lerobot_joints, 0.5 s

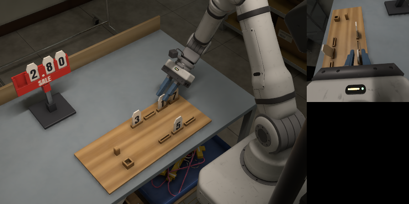R joints 13 35 121 -122 -59 -152, 482 68 899, -4 75 -66, 100 5 -1, 22. Torso joints 495. Base. Camera -251 692 1872, 54 -43 -72, -62 -79 1
{"j1.pos": 12.9, "j2.pos": 35.1, "j3.pos": 121.3, "j4.pos": -122.4, "j5.pos": -58.7, "j6.pos": -152.4, "grip.pos": 20, "t1.pos": 495.0, "forward.pos": 0.0, "left.pos": 0.0, "turn_left.pos": 0.0}

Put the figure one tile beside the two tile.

{"j1.pos": 12.9, "j2.pos": 35.1, "j3.pos": 121.3, "j4.pos": -122.4, "j5.pos": -58.6, "j6.pos": -152.4, "grip.pos": 0, "t1.pos": 495.0, "forward.pos": 0.0, "left.pos": 0.0, "turn_left.pos": 0.0}
